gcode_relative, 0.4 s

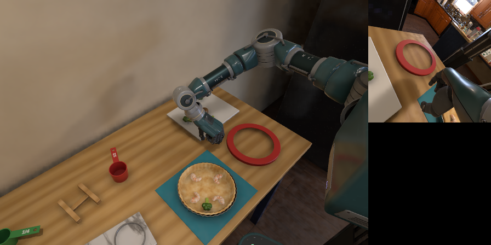R 444 -161 890, 0 0 -100, -99 -17 0, 29, tips 15 17 124, 15 78 125, 6 44 74, -10 40 66, -22 39 60. Base. Camera 262 422 1603, 32 -62 -72, -89 -46 0

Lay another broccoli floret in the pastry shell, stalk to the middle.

G91 G1 X34.8 Y-89.5 Z0.2 A0.0 B0.2 C-6.3 S29.2
